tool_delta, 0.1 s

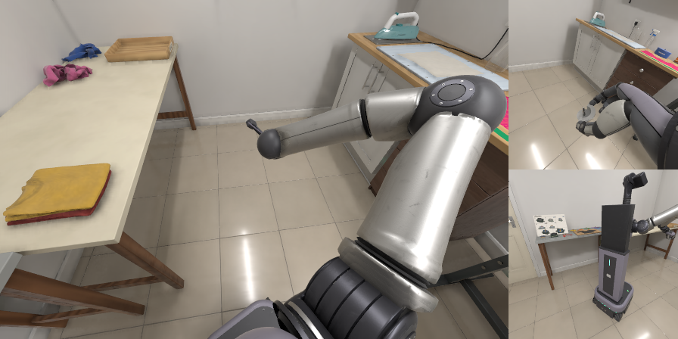R 75 456 475, -24 87 43, 85 -2 52, 22, tips 13 16 104, 13 63 105, 5 37 58, -8 34 52. Base. Camera 1299, 0 76 65, 100 0 0

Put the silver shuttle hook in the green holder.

R512500479500500500485t500504499i500496499m500500500r500500500
